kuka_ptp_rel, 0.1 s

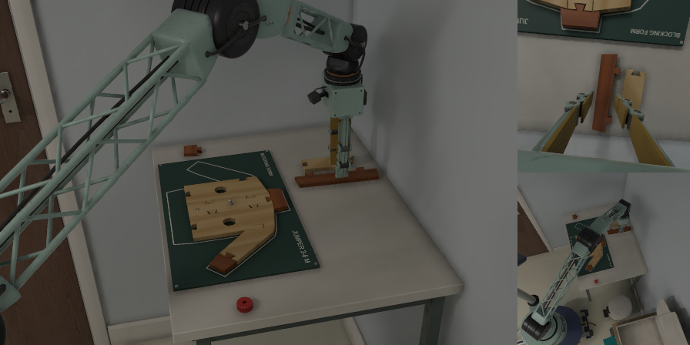R joints -41 63 54 0 63 44, 819 675 55, 0 0 -100, 6 100 0, 55. Torso joints 80. Base. Camera 359 -657 903, 15 83 -53, 98 -20 -3

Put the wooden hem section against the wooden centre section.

PTP_REL {A1 -0.02, A2 0.24, A3 0.17, A4 0.00, A5 -0.41, A6 0.02}
GRIP(54.8)
